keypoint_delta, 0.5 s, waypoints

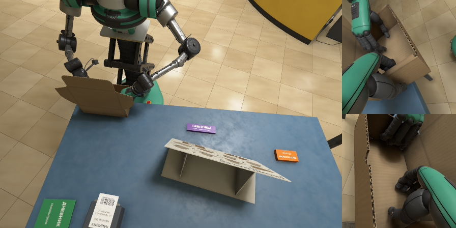R -359 832 584, -3 100 -7, 75 -3 -66, 40, tips 15 19 124, 21 74 125, 4 75 125, -12 75 121, -28 77 109. L -189 825 579, 0 100 0, 100 0 -8, 4, tips 17 -41 125, 22 -59 122, 5 -60 120, -17 -60 118, -31 -85 110. Base. Camera 1631, 4 85 52, 100 -4 0

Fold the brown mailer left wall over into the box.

R501498489501499505494503511t504501501m500501500l500500500 L499499496494501499503501499t497491495i499513494m500511493r502508497l504499500 B500500500
